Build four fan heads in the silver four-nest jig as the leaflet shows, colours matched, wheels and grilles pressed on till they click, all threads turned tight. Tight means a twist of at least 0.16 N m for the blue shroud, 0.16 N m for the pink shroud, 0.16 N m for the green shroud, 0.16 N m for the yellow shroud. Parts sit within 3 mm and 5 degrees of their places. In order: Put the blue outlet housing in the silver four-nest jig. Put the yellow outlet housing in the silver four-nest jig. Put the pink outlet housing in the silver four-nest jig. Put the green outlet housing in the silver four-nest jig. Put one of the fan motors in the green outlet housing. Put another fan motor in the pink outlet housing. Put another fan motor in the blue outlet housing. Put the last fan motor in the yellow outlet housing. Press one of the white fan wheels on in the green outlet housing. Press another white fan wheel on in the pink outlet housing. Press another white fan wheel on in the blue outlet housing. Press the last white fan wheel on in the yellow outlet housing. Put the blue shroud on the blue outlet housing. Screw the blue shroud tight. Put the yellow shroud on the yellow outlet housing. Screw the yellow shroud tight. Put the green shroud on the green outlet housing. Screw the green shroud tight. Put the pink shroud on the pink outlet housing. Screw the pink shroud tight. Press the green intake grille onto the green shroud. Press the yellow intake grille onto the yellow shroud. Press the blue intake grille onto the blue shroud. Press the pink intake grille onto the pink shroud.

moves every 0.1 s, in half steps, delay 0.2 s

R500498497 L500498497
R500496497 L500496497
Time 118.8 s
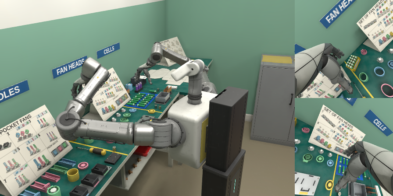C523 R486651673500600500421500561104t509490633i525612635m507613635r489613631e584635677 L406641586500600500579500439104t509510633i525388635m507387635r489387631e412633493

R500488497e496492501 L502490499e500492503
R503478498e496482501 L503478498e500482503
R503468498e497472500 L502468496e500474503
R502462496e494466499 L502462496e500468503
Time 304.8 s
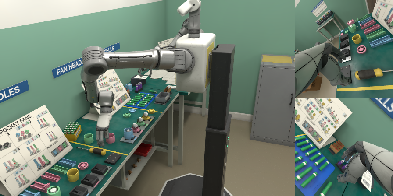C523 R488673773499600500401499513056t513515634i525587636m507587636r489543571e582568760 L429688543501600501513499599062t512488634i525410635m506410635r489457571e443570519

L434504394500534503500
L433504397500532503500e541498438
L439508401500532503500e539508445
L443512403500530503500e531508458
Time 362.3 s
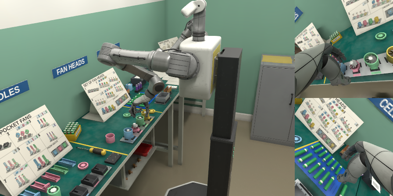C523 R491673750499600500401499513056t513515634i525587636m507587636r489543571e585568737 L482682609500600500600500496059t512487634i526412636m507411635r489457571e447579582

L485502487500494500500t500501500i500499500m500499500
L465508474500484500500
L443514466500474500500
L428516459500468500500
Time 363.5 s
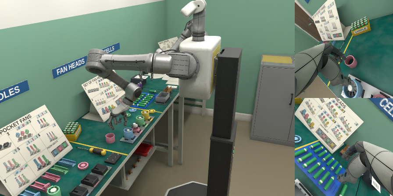C523 R491673750499600500401499513056t513515634i525587636m507587636r489543571e585568737 L447691591501600500588499548061t512488634i526411636m507411635r489457571e436581553

L482514486501492502500
L495504494501498502500
hold
hold
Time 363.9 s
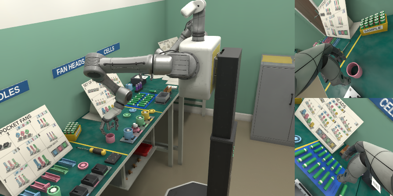C523 R491673750499600500401499513056t513515634i525587636m507587636r489543571e585568737 L437695586501600500580499560061t512488634i526411636m507410635r489457571e435584547

L496520508
L491542515
L493548510
L498542504
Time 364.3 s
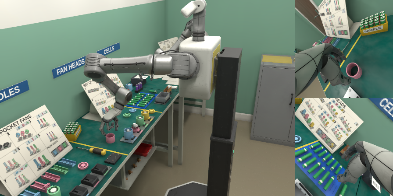C523 R491673750499600500401499513056t513515634i525587636m507587636r489543571e585568737 L436698587500600500580500561061t512488634i526411636m507410635r489457571e436588549

L502524499
L502506496
hold
hold
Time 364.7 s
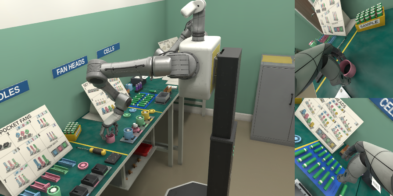C523 R491673750499600500401499513056t513515634i525587636m507587636r489543571e585568737 L435706588500600500580500561061t512488634i526411636m507410635r489457571e436592550

Lt500498500i500501499m500501500
Lt501495500i500505499m500505500
Lt501495500i500505500
Lt501495500i500505500m500505500
Lt501496500i500505500m500504500
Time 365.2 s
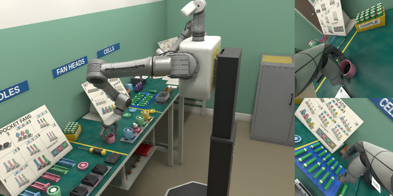C523 R491673750499600500401499513056t513515634i525587636m507587636r489543571e585568737 L435706588500600500580500561057t513486634i526413635m507412635r489457571e436592550

Lt500501500m500504500
Lt500497500i500501500m500501500
Lt501491499i499502500m500502499r500499498
Lt501484498i499504500m500504499r500500497
Lt501485498i499506500m500506499r500500497
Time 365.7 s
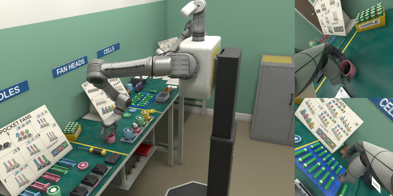C523 R491673750499600500401499513056t513515634i525587636m507587636r489543571e585568737 L435706588500600500580500561050t513484634i526418635m507417635r489457571e436592550

L500496497t501486498i499509499m500508499r500500497
L500478497t501486498r500500497
L504454499500496500500t501486498m500508498r500500497
L515430506500474500500t501485498r500499497
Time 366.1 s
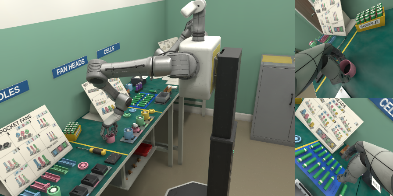C523 R491673750499600500401499513056t513515634i525587636m507587636r489543571e585568737 L435705588500600500580500561048t513481634i526417636m507417635r489456568e436592550

L528418516500452500500t501485498r500499497
L551434534500438500500t501485498r500499497
L572456551499432498500t501485498r500499497e510516553
L584476557499430498500t501485498e515532562
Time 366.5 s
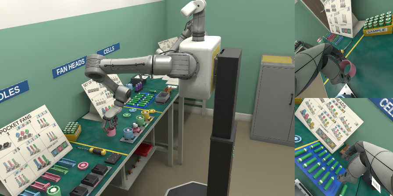C523 R491673750499600500401499513056t513515634i525587636m507587636r489543571e585568737 L438692590500600500567500574048t513481634i526418636m507418635r489456564e436585550

L588488558499432498500t501485498r500499499
L588496558500432497500t501485498r500499499
L586502555502434499500t501485498
L570510545502448499500t500485498
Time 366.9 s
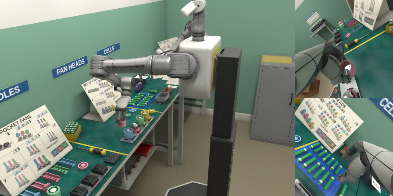C523 R491673751499600500401499513056t513515634i525587636m507587636r489543571e585568737 L455685602500600500522500598048t513482634i526418636m507418635r489454561e439590562

L550514532502466499500t500485498
L528508516502484499500t500485498
Lt500485498
Lt500485498
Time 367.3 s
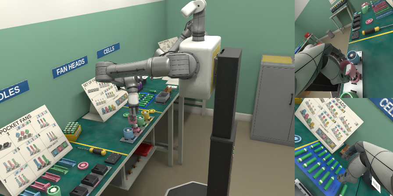C523 R491673750499600500401499513056t513515634i525587636m507587636r489543571e585568737 L470687612500600500483500599048t513482634i526418636m507418635r489454560e443600569

Lt500485498i500507499
L502500496t500485498
L503506498t500485498
L503514498t500485498
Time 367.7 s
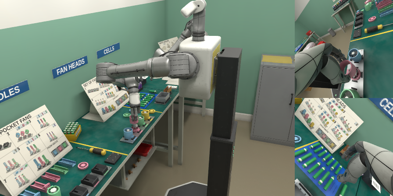C523 R491673750499600500401499513056t513515634i525587636m507587636r489543571e585568737 L471687613500600500481500598048t513482634i526418636m507418635r489454560e443600569

L502518496t500485498
L500520497t500485498
L500524497t500485497
L500526497t500485497
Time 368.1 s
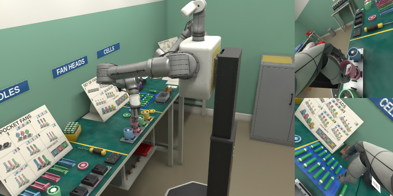C523 R491673750499600500401499513056t513515634i525587636m507587636r489543571e585568737 L471690613500600500481500598048t513482634i526418636m507418635r489454560e443602570

L502526499t500485498
L503524498t500485498
L502520496t500485498
L500514497t500485498
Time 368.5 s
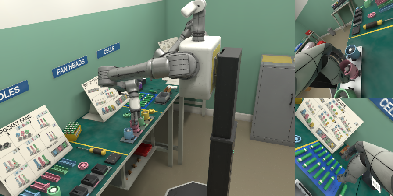C523 R491673750499600500401499513056t513515634i525587636m507587636r489543571e585568737 L471696613500600500481500598047t513481634i526418636m507418635r489454560e445606571

Lt500485498
Lt500485498
Lt500485497m500506499
Lt500485497
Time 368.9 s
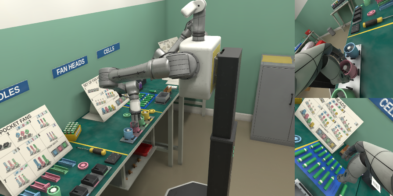C523 R491673750499600500401499513056t513515634i525587636m507587636r489543571e585568737 L471699613500600500481500598047t513482634i526418635m507418635r489454560e445608571

L500504497500504500500t500485498
L500504497500526500500t500485498
L500502497501552502500t500485498
L500504497501580502500t500485498
L502504499500602500500t500485498
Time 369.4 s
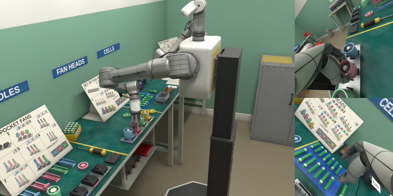C523 R491673750499600500401499513056t513515634i525587636m507587636r489543571e585568737 L471699613501600500489500599047t513481634i526418635m507418635r489454560e446607572

L500504497500612500500t500485498
L502504496501614502500t500485498
L502504496501612502500t500485498i499508499
L502504499500612500500t500485498
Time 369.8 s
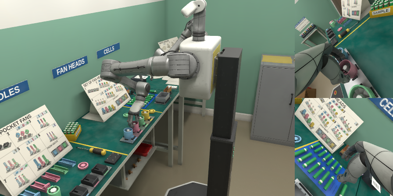C523 R491673750499600500401499513056t513515634i525587636m507587636r489543571e585568737 L471699613501600500556499583047t513481634i526418635m507417635r489454560e447598580

L502504499500612500500t500485498
L500504497500612500500t500485498
L502504496500614500500t500485498
L502504496501608502500t500485498i499507499e502448503
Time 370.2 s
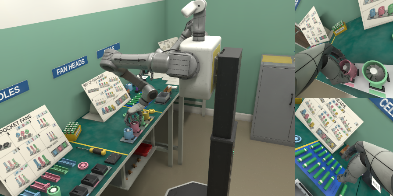C523 R491673750499600500401499513056t513515634i525587636m507587636r489543571e584568737 L471699613501600501599499513047t513481634i526418635m507418635r489454560e449587585

L502502496501582502500t500485498
L502502496500554500500t500485498e495484486
L502504496500542500500t500485498e480498465
L505504496502540499500t500485498e466508440
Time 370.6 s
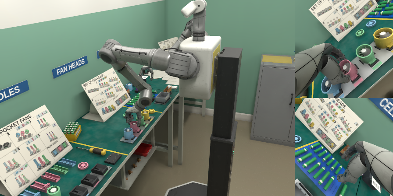C523 R491673750499600500401499513056t513515634i525587636m507587636r489543571e584568737 L471699613500600500581500441047t513481634i526418635m507418635r489454560e449576585

L506504498500540497500t500485498e440546370
Re491502502 L503504498500548497500t500485498e431578306
L500504493502568499500t500485498m500507499e453560321
L500504493503588500500t500485498e481518386
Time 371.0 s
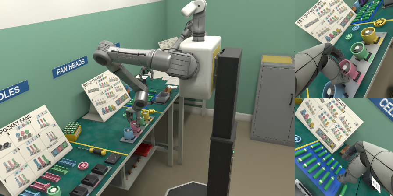C523 R491673751499600500401499513056t513515634i525587636m507587636r489543571e584568737 L471699613500600499559499419048t513481634i526418635m507417635r489454560e441578569

L502504496502600499500t500486498i499508499e494480456
L502504499502608496500t500487498i499509499e505450529
L502504499502612496500t500486498
L502504499502610496500t500486498e543434654
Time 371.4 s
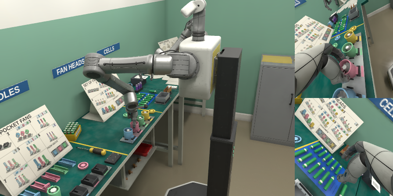C523 R491673750499600500401499513056t513515634i525587636m507587636r489543571e585568737 L471699613499600499501499400047t513481634i526417635m507417635r489454560e435582545

L500502497500594497500t500485498i500507499m500506499
L500502497502570499500t500484498
L501502494500542500500t500485498
Lt500484497
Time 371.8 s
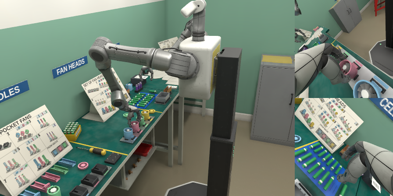C523 R491673751499600500401499513056t513515634i525587636m507587636r489543571e584568737 L471699613500600501430501428047t513482634i526418635m507418635r489454560e442569569

Lt500485497i499507499
Lt500485497
Lt500488498i499506499m500506498
Lt500496500i500502500m500502500
